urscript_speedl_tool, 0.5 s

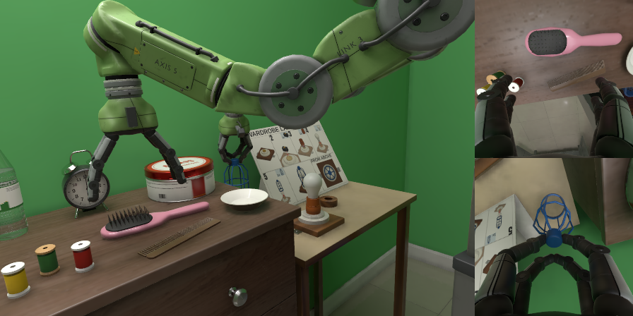R -28 221 1009, -8 96 28, -96 0 -28, 18, tips 18 -16 145, 18 18 146, -18 4 145, -18 -5 145. L -188 153 545, 0 100 0, 89 0 45, 126, tips 18 74 147, 18 -74 147, -18 -74 147, -18 74 147. Base. Camera 419, -2 22 98, 100 7 0

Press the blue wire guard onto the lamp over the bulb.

speedl(in_tool([0.075, -0.151, -0.204, -0.14, -0.02, -0.44]), a=5) # right
rq_move(248) # right
set_thumb([0.000, 0.000, 0.000]) # right
set_index([0.000, 0.000, 0.000]) # right
set_middle([0.000, 0.000, 0.000]) # right
set_ring([0.000, 0.000, 0.000]) # right
speedl(in_tool([-0.001, 0.001, -0.001, 0.00, 0.00, 0.00]), a=5) # left
rq_move(0) # left
set_thumb([0.000, 0.000, 0.000]) # left
set_index([0.000, 0.000, 0.000]) # left
set_middle([0.000, 0.000, 0.000]) # left
set_ring([0.000, 0.000, 0.000]) # left
set_base([0.000, 0.000, 0.000])
